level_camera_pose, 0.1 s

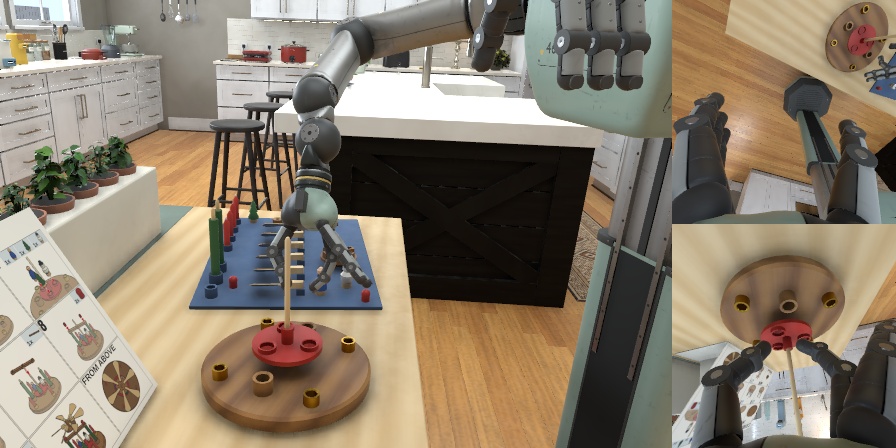R -42 371 768, -8 85 -53, 96 -7 -25, 28, tips 0 -24 144, 23 100 131, 0 22 146, -23 100 131. L 154 15 436, 0 100 0, -27 0 96, 126, tips 0 76 145, 23 -74 147, 0 -74 147, -23 -74 147. Base. Camera 493, 1 34 94, 100 -3 0
R490593442492585447596493475028t500500500i500500500m500500500r500500500 L538504359500600500473500596126t500500500i500500500m500500500r500500500 B500500500

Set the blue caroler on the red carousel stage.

R492595456497588452598493482028i500503497r500503497
